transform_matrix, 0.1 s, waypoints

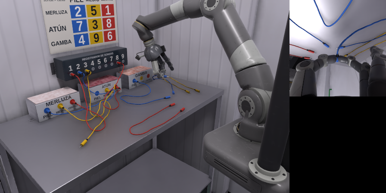R 629 -58 110, -23 -29 -93, 61 -79 10, 4, tips 0 -16 158, 30 104 172, 0 12 161, -30 97 175. Base. Camera -266 682 475, 76 -52 -39, -58 -82 -2
matrix: 0.759 0.610 -0.228 0.629 0.544 -0.786 -0.294 -0.058 -0.359 0.099 -0.928 0.110; gripper: 0.004; thumb: 0.000 -0.016 0.158; index: 0.030 0.104 0.172; middle: 0.000 0.012 0.161; ring: -0.030 0.097 0.175
base: 0.000 0.000 0.000

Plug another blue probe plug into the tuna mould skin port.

matrix: 0.445 0.893 -0.060 0.626 0.826 -0.436 -0.357 -0.048 -0.345 0.109 -0.932 0.121; gripper: 0.000; thumb: 0.000 -0.001 0.149; index: 0.030 0.100 0.174; middle: 0.000 -0.013 0.144
